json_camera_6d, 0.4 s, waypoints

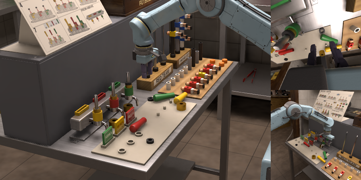R 37 -59 1708, 5 92 40, 52 -36 78, 34. Base. Camera 741, -4 -92 -39
{"arm": {"position": [0.037, -0.059, 1.708], "rotation": [-0.856, -0.167, 0.490, 0.515, -0.362, 0.777], "gripper": 0.034}, "base": [0.000, 0.000, 0.000]}

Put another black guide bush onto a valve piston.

{"arm": {"position": [0.052, 0.008, 1.742], "rotation": [-0.891, -0.142, 0.432, 0.452, -0.371, 0.811], "gripper": 0.034}, "base": [0.000, 0.000, 0.000]}
